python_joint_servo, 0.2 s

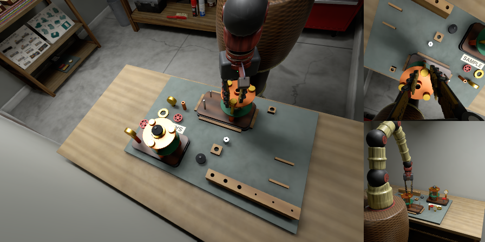R joints -27 8 48 95 -1 28 160, 456 220 183, 0 -1 -100, 75 -66 0, 32. Torso joints 405. Base. Camera 753 421 668, -22 -47 -85, -72 67 -19
arm.servo_j([-0.479, 0.142, 0.841, 1.662, -0.011, 0.494, 2.786])
arm.gripper.move(0.032)
torso.move(0.405)
base.move(0.000, 0.000, 0.000)

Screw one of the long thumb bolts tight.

arm.gripper.move(0.037)
